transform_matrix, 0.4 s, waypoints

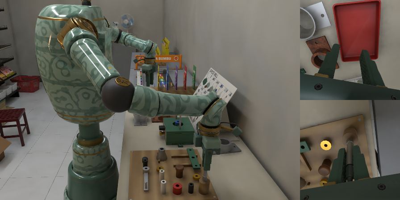R 461 -414 936, 0 0 -100, 0 -100 0, 11. L 307 330 1000, 1 0 -100, 49 87 0, 36. Base. Camera 242 -1132 1431, 4 94 -34, 100 -4 0
right matrix: 1.000 0.001 0.000 0.461 0.001 -1.000 0.004 -0.414 0.000 -0.004 -1.000 0.936; gripper: 0.011
left matrix: -0.869 0.494 0.006 0.307 0.494 0.869 -0.001 0.330 -0.006 0.002 -1.000 1.000; gripper: 0.036
base: 0.000 0.000 0.000

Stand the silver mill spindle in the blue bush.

right matrix: 1.000 0.001 0.002 0.461 0.001 -1.000 0.004 -0.414 0.002 -0.004 -1.000 0.948; gripper: 0.000
left matrix: -0.869 0.494 -0.002 0.307 0.494 0.869 -0.001 0.330 0.001 -0.002 -1.000 0.999
